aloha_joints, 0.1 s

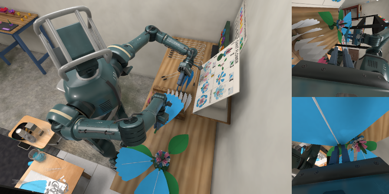R joints 109 -7 -118 96 -74 75 16, 358 30 1010, 6 -27 -96, 97 -19 11, 9. L joints 83 82 -95 91 -27 80 -27, 396 320 1103, -5 -89 -45, -36 -41 84, 17. Torso joints 491. Base. Camera 492 -365 1877, -26 53 -81, 92 40 -3
[1.452, 1.427, -1.654, 1.588, -0.469, 1.389, -0.473, 0.15, 1.905, -0.118, -2.063, 1.681, -1.290, 1.312, 0.283, 0.08, 0.491, 0.000, 0.000, 0.000]

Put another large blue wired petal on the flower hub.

[1.464, 1.428, -1.609, 1.449, -0.626, 1.537, -0.712, 0.15, 1.889, -0.083, -2.093, 1.752, -1.374, 1.293, 0.080, 0.00, 0.491, 0.000, 0.000, 0.000]
